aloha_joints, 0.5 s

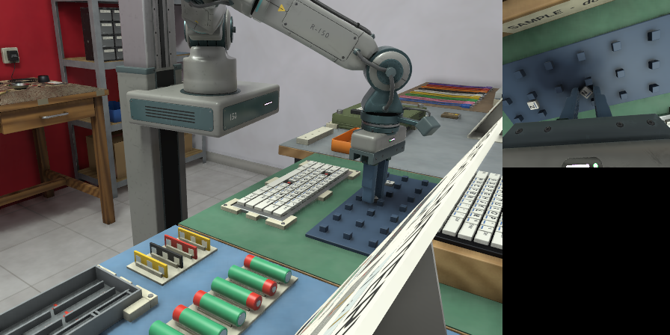R joints -118 -71 -119 92 -70 62 37, 568 -232 22, 1 1 -100, -29 -96 -1, 23. Torso joints 523. Base. Camera 712 -972 324, -45 83 -33, 88 48 1
[-2.051, -1.246, -2.068, 1.613, -1.220, 1.079, 0.645, 0.21, 0.523, 0.000, 0.000, 0.000]

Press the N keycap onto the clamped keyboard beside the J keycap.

[-1.926, -1.130, -2.054, 1.809, -1.192, 1.027, 0.868, 0.19, 0.523, 0.000, 0.000, 0.000]
